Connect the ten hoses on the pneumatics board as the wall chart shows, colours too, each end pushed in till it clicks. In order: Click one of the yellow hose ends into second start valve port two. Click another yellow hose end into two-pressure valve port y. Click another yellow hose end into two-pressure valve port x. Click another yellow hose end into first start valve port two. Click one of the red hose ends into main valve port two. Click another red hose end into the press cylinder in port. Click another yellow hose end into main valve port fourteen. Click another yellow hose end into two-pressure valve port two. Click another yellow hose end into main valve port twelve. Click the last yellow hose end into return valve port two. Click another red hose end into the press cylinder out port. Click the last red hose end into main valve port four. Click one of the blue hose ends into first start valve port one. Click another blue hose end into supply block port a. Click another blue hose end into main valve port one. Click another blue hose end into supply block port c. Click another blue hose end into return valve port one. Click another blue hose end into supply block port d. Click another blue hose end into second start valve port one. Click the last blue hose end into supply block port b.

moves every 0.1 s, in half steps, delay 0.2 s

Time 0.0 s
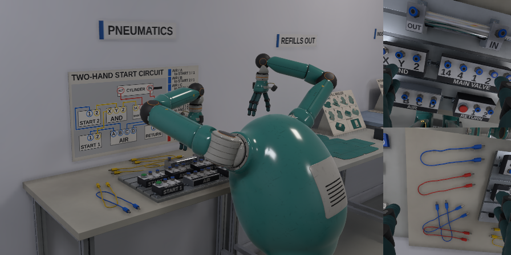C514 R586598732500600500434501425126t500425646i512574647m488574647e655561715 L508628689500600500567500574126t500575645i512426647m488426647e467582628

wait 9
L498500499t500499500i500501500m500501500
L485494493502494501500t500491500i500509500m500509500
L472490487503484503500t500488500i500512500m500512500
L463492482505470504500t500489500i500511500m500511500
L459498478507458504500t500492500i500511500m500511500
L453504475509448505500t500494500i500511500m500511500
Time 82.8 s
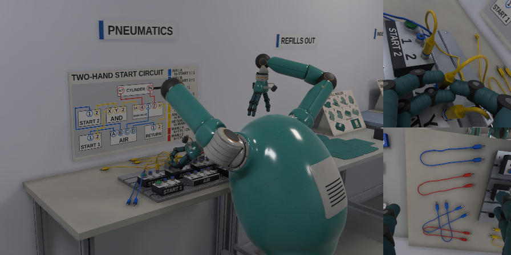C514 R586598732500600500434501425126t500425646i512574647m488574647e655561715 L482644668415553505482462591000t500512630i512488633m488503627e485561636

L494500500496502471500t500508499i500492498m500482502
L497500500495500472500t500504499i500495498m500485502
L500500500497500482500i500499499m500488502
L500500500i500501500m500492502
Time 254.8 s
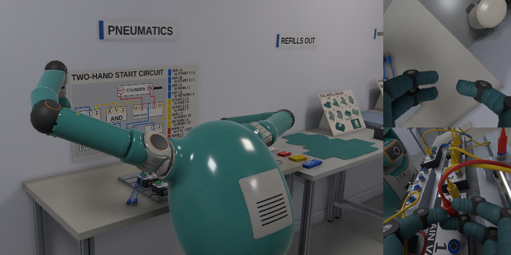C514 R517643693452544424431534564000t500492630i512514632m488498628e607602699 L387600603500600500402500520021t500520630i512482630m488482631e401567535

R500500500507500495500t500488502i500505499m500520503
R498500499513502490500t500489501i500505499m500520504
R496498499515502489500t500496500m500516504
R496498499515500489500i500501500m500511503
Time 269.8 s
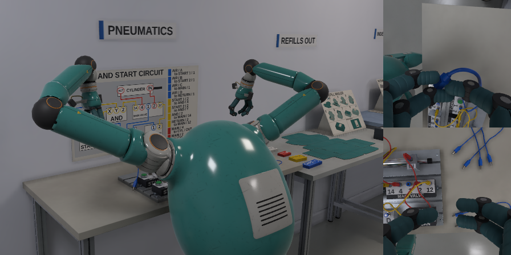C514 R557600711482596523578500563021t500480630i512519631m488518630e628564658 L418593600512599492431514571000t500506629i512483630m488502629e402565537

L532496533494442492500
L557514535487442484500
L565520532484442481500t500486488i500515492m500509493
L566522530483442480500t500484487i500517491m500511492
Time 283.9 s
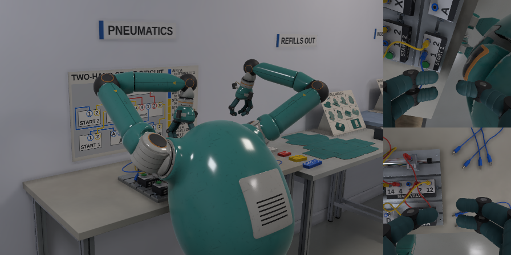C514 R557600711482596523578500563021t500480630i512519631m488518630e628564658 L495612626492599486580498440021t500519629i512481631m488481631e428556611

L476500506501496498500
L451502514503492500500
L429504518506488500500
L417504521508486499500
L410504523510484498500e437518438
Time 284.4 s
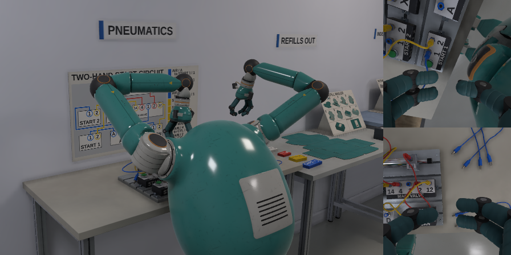C514 R558600711482596523578500563021t500480630i512519631m488518630e628564658 L490612628493599486582498442021t500519629i512481631m488481631e424558609

L410506523510482498500
L410506523508482497500
L410506523508482497500
L411504524510484498500
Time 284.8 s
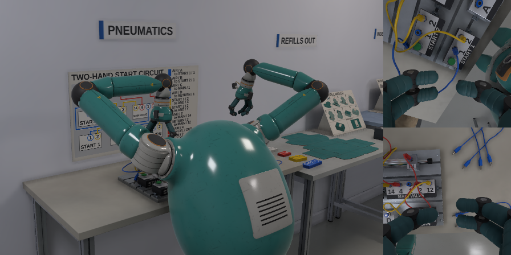C514 R557600711482596523578500563021t500480630i512519631m488518630e628564658 L471613633496600492588500452021t500519629i512481631m488481631e411562597

L412504523508484499500
L430504517506488500500e478514461
L450504512503494500500e488506474
L475500508
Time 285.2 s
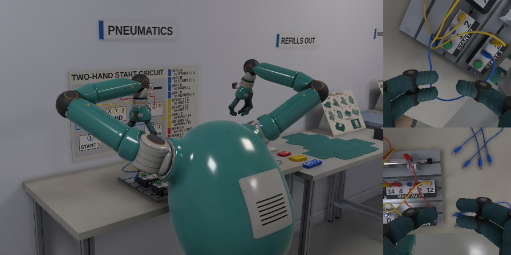C514 R557600711482596523578500563021t500480630i512519631m488518630e628564658 L452614638500600498593500464021t500519629i512481631m488481631e402569585

L492500503500498500500
hold
hold
hold
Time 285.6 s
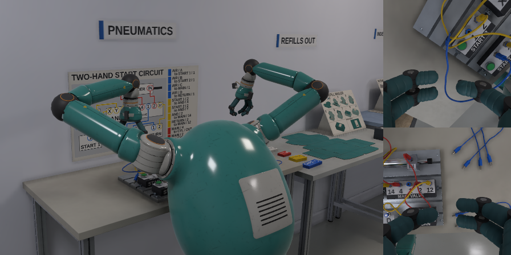C514 R557600711482596523578500563021t500480630i512519631m488518630e628564658 L445614640500600499594500467021t500519629i512481631m488481631e400569582

Lt500506506i500494506m500494506
Lt500521515i500477515m500477515
Lt500542517i500458516m500457516
Lt500546510i500453509m500453509
Li500468501m500468501
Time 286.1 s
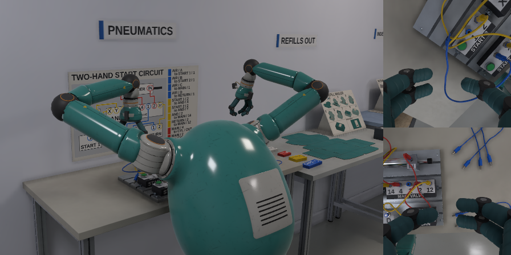C514 R557600711482596523578500563021t500480630i512519631m488518630e628564658 L445614640500600499595500467048t500533641i512467642m488467642e400570582

Lt500517497i500484498m500485498
hold
hold
Lt500496500i500504500m500503500
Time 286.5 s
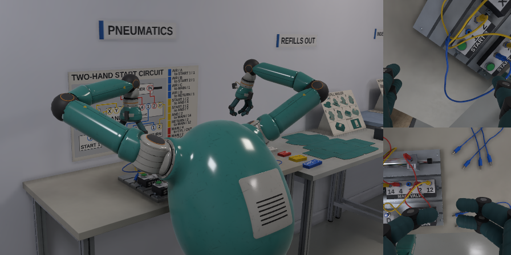C514 R557600711482596523578500563021t500480630i512519631m488518630e628564658 L445614640500600499595500467126t500573646i512427647m488427647e400569582

L500500500502502501500t500488500i500512500m500511500
Lt500488500i500511500m500511500
Lt500490499i500510499m500510499
Lt500493499i500510499m500510499
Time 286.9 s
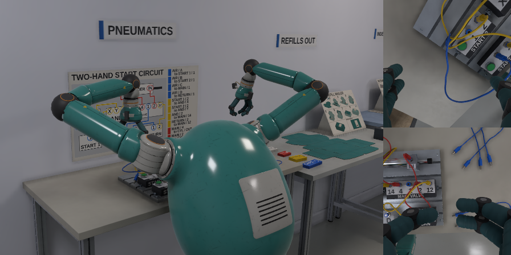C514 R557600711482596523578500563021t500480630i512519631m488518630e628564658 L445614640500600500594500467121t500569646i512432647m488432647e400569582

Lt500495500i500511500m500510500
Lt500495500i500512500m500511500
Lt500494500i500512500m500512500
L502498501t500492500i500512500m500511500
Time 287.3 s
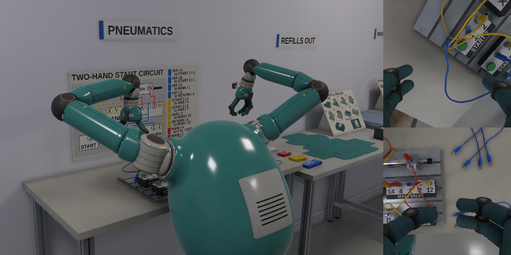C514 R557600711482596523578500563021t500480630i512519631m488518630e628564658 L445614640500600500594500466093t500557646i512447647m488447647e400569582

L502498501501498498500t500492500i500512500m500512500
Lt500491500i500512500m500512500
Lt500491500i500512500m500512500
L500500500498500499500t500491500i500512500m500512500
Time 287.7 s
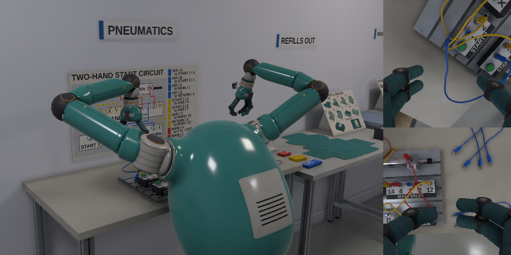C514 R557600711482596523578500563021t500480630i512519631m488518630e628564658 L446614640500600501594500467070t500549646i512462647m488461647e400569582

Lt500490500i500512500m500512500
Lt500488500i500512500m500513500
Lt500488500i500505500m500506500
Lt500488500i500505500m500506500
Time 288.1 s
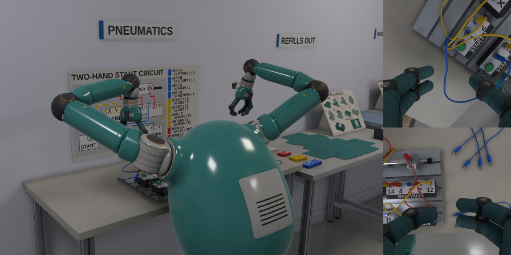C514 R557600711482596523578500563021t500480630i512519631m488518630e628564658 L446614640501600500595499467045t500537646i512476647m488475647e400570582

Lt500488500i500503500
L500508500t500497499i500504499m500505499
L500520500t500487495i500512496m500512496
L500528500t500498499i500502499m500502499
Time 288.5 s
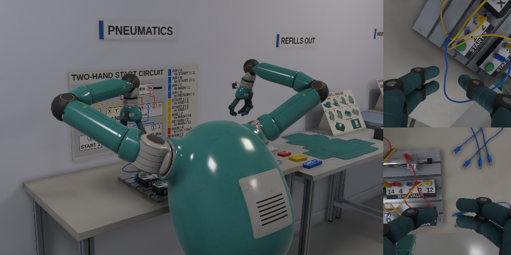C514 R557600711482596523578500563021t500480630i512519631m488518630e628564658 L446614640501600500594499467023t500522646i512482647m488482647e400570582

L500530500t500489497i500506498m500506498
L500530500t500502503i500495502m500494502
L500532500t500499500i500500501m500499500
L500524500t500504502i500495502m500494502
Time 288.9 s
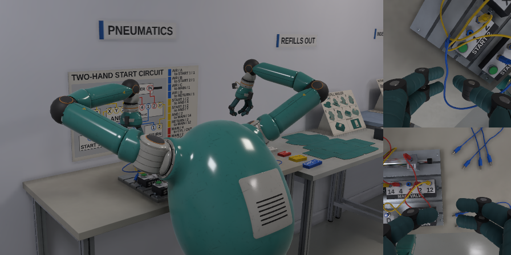C514 R557600711482596523578500563021t500480630i512519631m488518630e628564658 L446620640501600500594499467009t500514643i512488644m488489645e399572582

Lm500497501
Lm500497501
hold
hold
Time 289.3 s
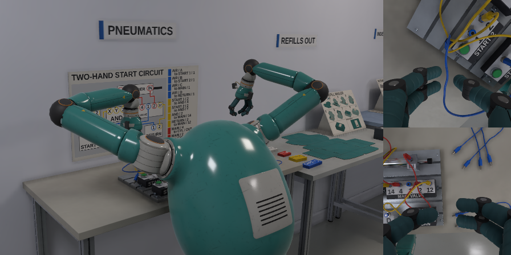C514 R557600711482596523578500563021t500480630i512519631m488518630e628564658 L446624640501600500594499467017t500518645i512484647m488484646e398574582

L498518499
L498534499500500503500
L498540499
L501538498e496510499
L500534500
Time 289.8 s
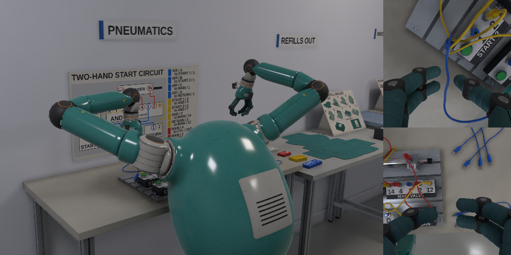C514 R557600711482596523578500563021t500480630i512519631m488518630e628564658 L445629640500600500595500467017t500518645i512483647m488483647e398576582

L500526500
L500516500
hold
hold
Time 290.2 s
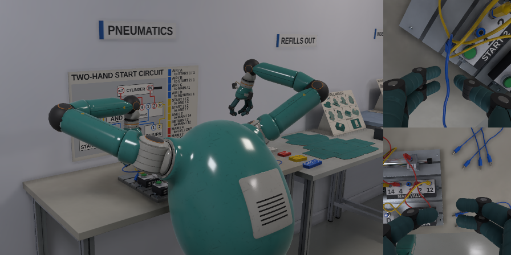C514 R557600711482596523578500563021t500480630i512519631m488518630e628564658 L445635640500600500594500467017t500518645i512483647m488483647e397578583

hold
Lt500496500i500505500m500505500
hold
Lt500496500i500505500m500505500
Lt500496500i500505500m500505500
Lt500496500i500505500m500505500
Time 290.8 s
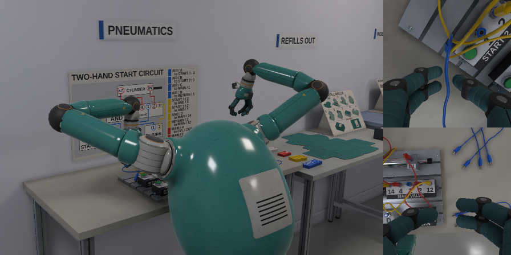C514 R557600711482596523578500563021t500480630i512519631m488518630e628564658 L445636640500600500594500467012t500515645i512486647m488486647e397579583

Lt500496500i500505500m500505500
Lt500496501i500505500m500505500
Lt500496501i500504500m500504500
Lt500498500i500501500m500501500
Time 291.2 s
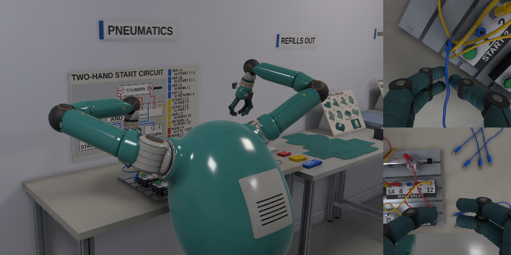C514 R557600711482596523578500563021t500480630i512519631m488518630e628564658 L445636640500600500594500467002t500511645i512492647m488492647e397579583

Lt500492496i500507497m500507497
Lt500480489i500517492m500516492
Lt500472481i500524486m500524486
Lt500473481i500522487m500523486
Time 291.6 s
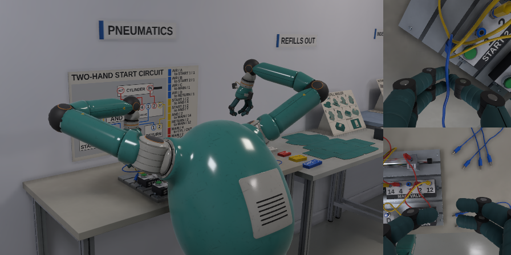C514 R557600711482596523578500563021t500480630i512519631m488518630e628564658 L445636640500600500595500467000t500506645i512496646m488496646e397579583

Lt500477483m500520488
hold
hold
L495490503m500518489
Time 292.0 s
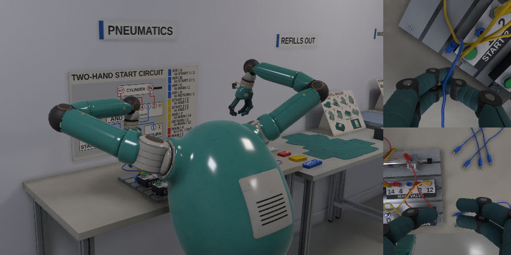C514 R557600711482596523578500563021t500480630i512519631m488518630e628564658 L445636640500600500595500467000t500500642i512501644m488502644e397579583

L486480507
L481476507500492500500
L480478504500482500500
L479478506500476500500
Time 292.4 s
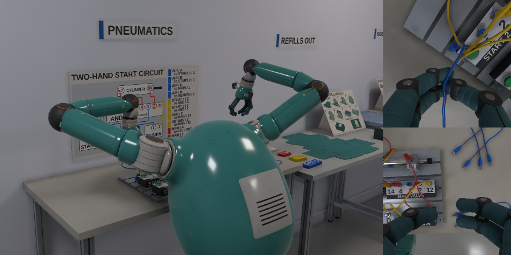C514 R557600711482596523578500563021t500480630i512519631m488518630e628564658 L444633641500600500595500468000t500500642i512501644m488502644e397578582

L478478505500476500500
L477482502500474500500
L476486498500472500500
L475490495500470500500
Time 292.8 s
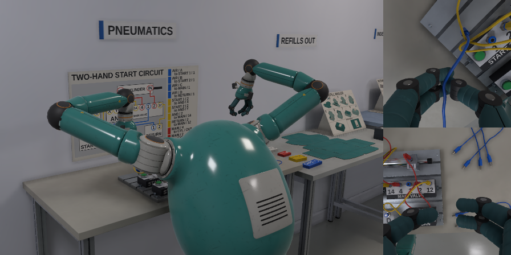C514 R557600711482596523578500563021t500480630i512519631m488518630e628564658 L439628642500600500599500485000t500500642i512501644m488502644e397576580

L475490495500470500500
L475490495500470500500
L475490495500470500500e500490482
L475492495499468502500e500488482
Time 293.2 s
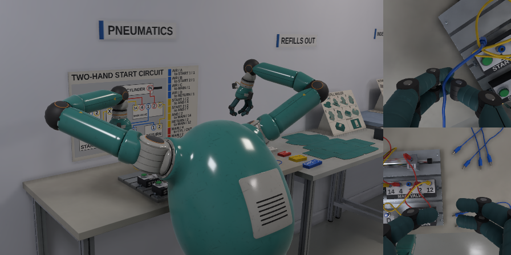C514 R557600711482596523578500563021t500480630i512519631m488518630e628564658 L434626641500600500600500504000t500500642i512501644m488502644e396575577

L475496492499464502500
L474498491500462500500
L472500489500462500500
L474498491500462500500
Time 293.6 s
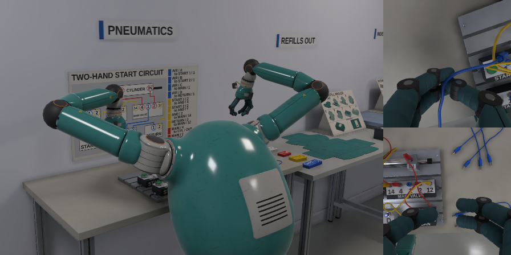C514 R557600711482596523578500563021t500480630i512519631m488518630e628564658 L428624640500600500595500532000t500500642i512502644m488502643e396574573

L474498491500460500500
L475502489500462500500t500479485
L475504489500464500500
L477506491500466500500
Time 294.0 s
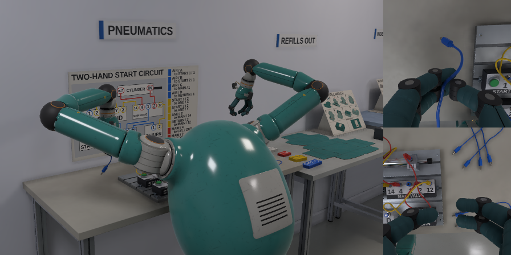C514 R557600711482596523578500563021t500480630i512519631m488518630e628564658 L423624638500600500581500558000t500499641i512504643m488503643e395574569

L475506492499466502500
L475506492499466502500
L478506492500466500500e500496484
L485508495500468500500i500516490
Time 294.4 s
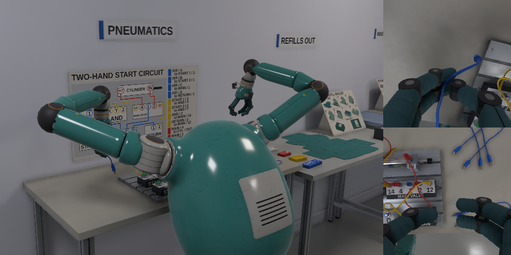C514 R557600711482596523578500563021t500480630i512519631m488518630e628564658 L417625636500600500564500577000t500499641i512504643m488503643e395575565

L496510499502472501500
L500510500500482500500
hold
hold
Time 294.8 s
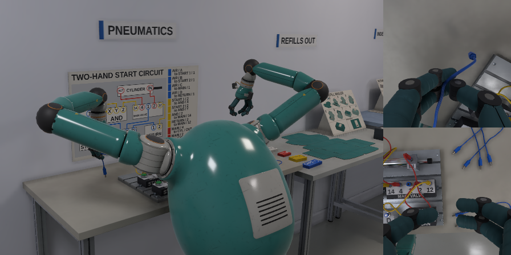C514 R557600711482596523578500563021t500480630i512519631m488518630e628564658 L415627635500600500546500589000t500498641i512504643m488503643e394574563

hold
hold
hold
hold
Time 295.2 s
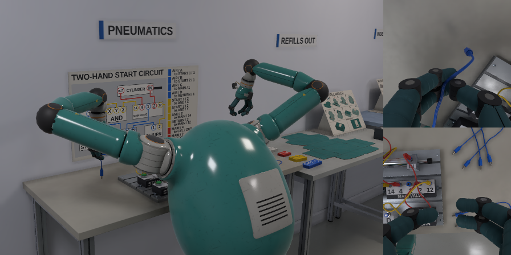C514 R557600711482596523578500563021t500480630i512519631m488518630e628564658 L415627635500600500544500590000t500498641i512504643m488503643e394575563

hold
hold
hold
hold
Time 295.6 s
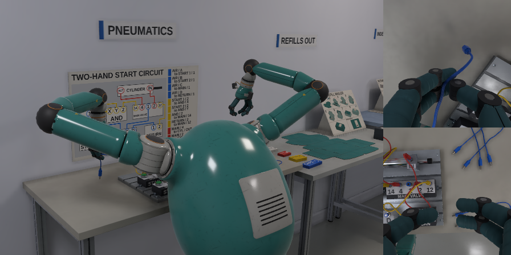C514 R557600711482596523578500563021t500480630i512519631m488518630e628564658 L415627635500600500544500590000t500498641i512504643m488503643e394574563

L480504493
L460508485
L462518483
L476528485
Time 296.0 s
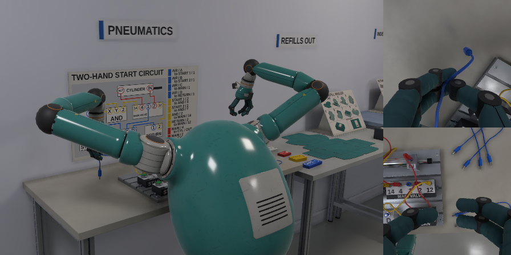C514 R557600711482596523578500563021t500480630i512519631m488518630e628564658 L412628634500600500544500590000t500498641i512505643m488503643e394575562

L496532489
L515532489
L529536485
L534540482
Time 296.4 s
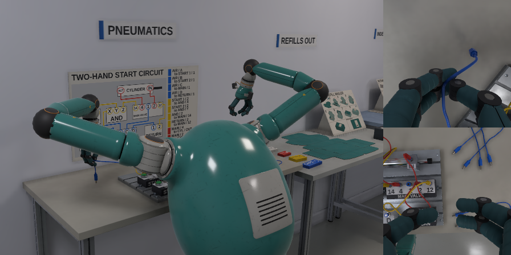C514 R557600711482596523578500563021t500480630i512519631m488518630e628564658 L409634631500600500544500590000t500498641i512505643m488503643e393577558

L541548480
L548552478m500518489e498506493
L552554473
L552552473
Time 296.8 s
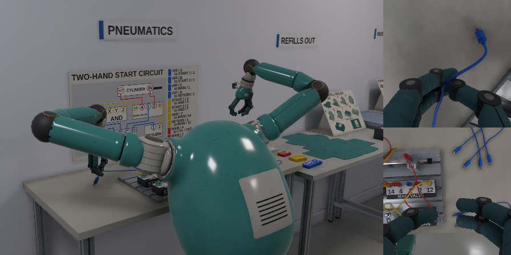C514 R557600711482596523578500563021t500480630i512519631m488518630e628564658 L417643627500600500544500590000t500498641i512506642m488503643e393580556

L548546475
L539534478
L523518485
L508506497
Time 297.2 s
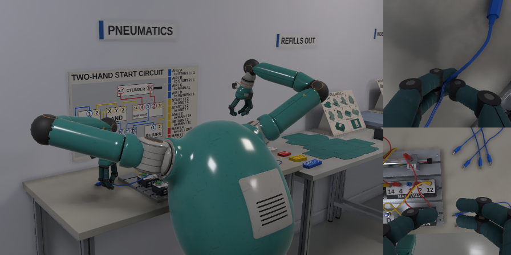C514 R557600711482596523578500563021t500480630i512519631m488518630e628564658 L427654621500600500544500590000t500498641i512506642m488503643e392582556

hold
hold
hold
hold
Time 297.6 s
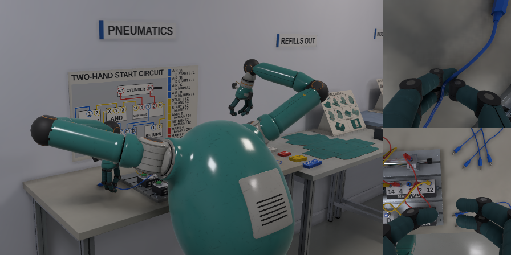C514 R557600711482596523578500563021t500480630i512519631m488518630e628564658 L429655620500600500544500590000t500498641i512506642m488503643e392583557

Lt500482487i500513492m500515491
Lt500495495i500499498m500502497
Lt500515503i500481503m500484502
Lt500525505i500472505m500480503
Lt500525506m500478504
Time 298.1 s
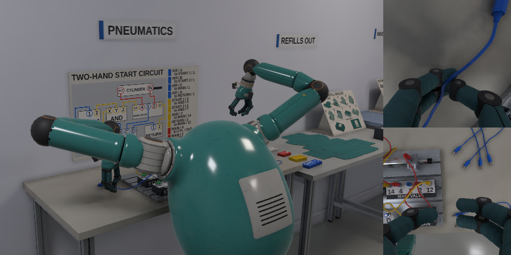C514 R557600711482596523578500563021t500480630i512519631m488518630e628564658 L429655620500600500544500590000t500498641i512505642m488502643e392583557

Lm500481504
hold
hold
Lt500501500
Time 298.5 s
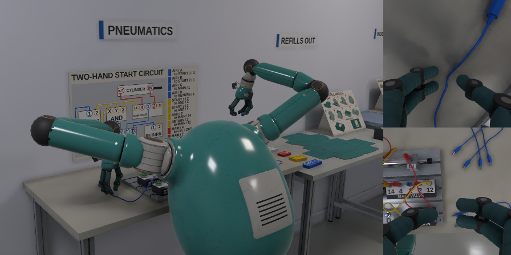C514 R557600711482596523578500563021t500480630i512519631m488518630e628564658 L429655620500600500544500590026t500523646i512479647m488480646e392583557

hold
hold
hold
hold
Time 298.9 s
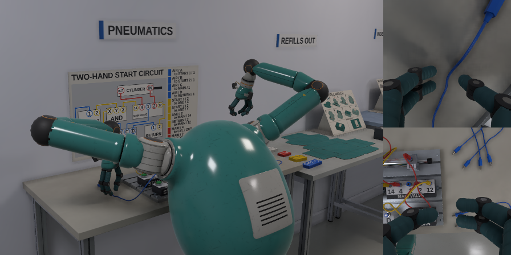C514 R557600711482596523578500563021t500480630i512519631m488518630e628564658 L429655620500600500544500590030t500524646i512478647m488477647e392583557

hold
hold
hold
L500496500
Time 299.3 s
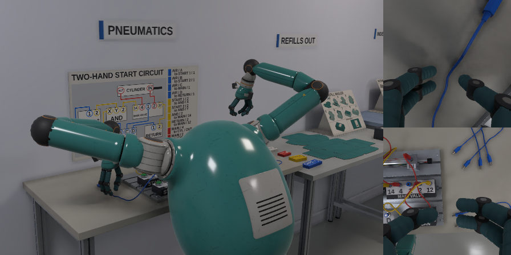C514 R557600711482596523578500563021t500480630i512519631m488518630e628564658 L429655620500600500544500590030t500524646i512478647m488477647e392583557

L500488500
L500472500
L500452500
L500430500
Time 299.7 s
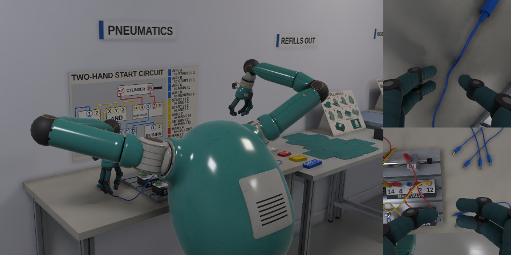C514 R557600711482596523578500563021t500480630i512519631m488518630e628564658 L429654620500600500544500590030t500524646i512478647m488477647e392582556

L500414500e512462489
L499400502
L499396502
L500414500
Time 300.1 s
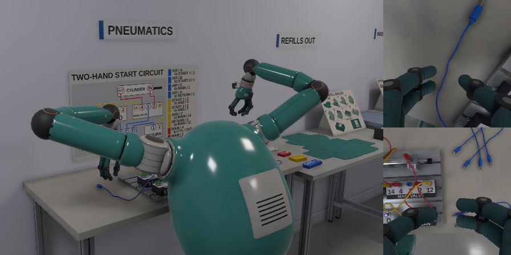C514 R557600711482596523578500563021t500480630i512519631m488518630e628564658 L429637620500600500544500590030t500524646i512478647m488477647e394577554

L500452500
hold
hold
hold
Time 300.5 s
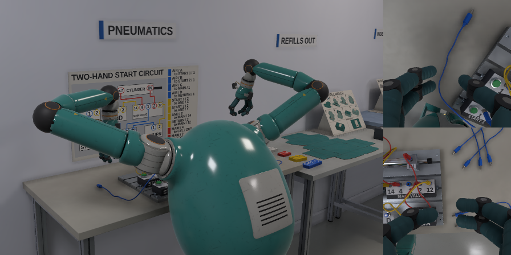C514 R557600711482596523578500563021t500480630i512519631m488518630e628564658 L429623620500600500544500590030t500524646i512478647m488477647e396571553

hold
Lt500501500i500498500m500498500
Lt500511503i500488503m500488503
Lt500526505i500472504m500471504
Lt500540502i500457501m500462502
Lt500537497i500461496m500465497
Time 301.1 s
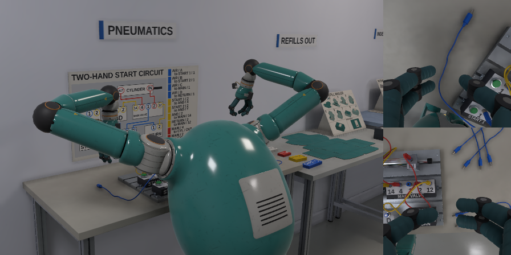C514 R557600711482596523578500563021t500480630i512519631m488518630e628564658 L429623620500600500544500590036t500527647i512474648m488474648e396572553

Lt500523496i500475495m500475495
Lt500513496
hold
hold
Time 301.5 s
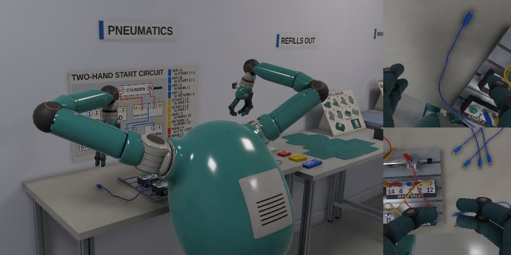C514 R557600711482596523578500563021t500480630i512519631m488518630e628564658 L429623620500600500544500590120t500569648i512430648m488433648e396572553

hold
L500464500t500493500i500506500m500507500
L500434500t500488500i500512500m500513500
L500450500t500489500i500511500m500512500
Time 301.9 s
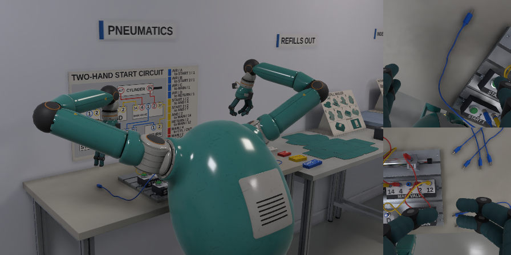C514 R557600711482596523578500563021t500480630i512519631m488518630e628564658 L429623620500600500544500590126t500575646i512426647m488427646e396572553

Lt500491500i500510500m500511500
L500500500t500493500i500511500m500512500
Lt500495500i500511500m500512500
Lt500495499i500510499m500512499
